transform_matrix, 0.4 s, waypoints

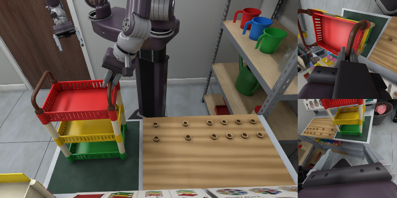R 282 -205 324, 41 70 -59, 82 -56 -10, 94. L 466 207 384, 29 -40 -87, -48 72 -49, 16. Base. Camera 813 590 803, -59 -38 -71, -52 86 -3
right matrix: 0.398 0.821 0.410 0.282 0.442 -0.563 0.698 -0.205 0.804 -0.096 -0.586 0.324; gripper: 0.094
left matrix: -0.827 -0.481 0.292 0.466 -0.562 0.724 -0.400 0.207 -0.019 -0.494 -0.869 0.384; gripper: 0.016
base: 0.000 0.000 0.000

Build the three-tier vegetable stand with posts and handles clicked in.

right matrix: 0.396 0.821 0.411 0.281 0.443 -0.563 0.698 -0.205 0.804 -0.095 -0.586 0.325
left matrix: -0.828 -0.480 0.289 0.466 -0.560 0.725 -0.401 0.207 -0.017 -0.494 -0.869 0.389; gripper: 0.000
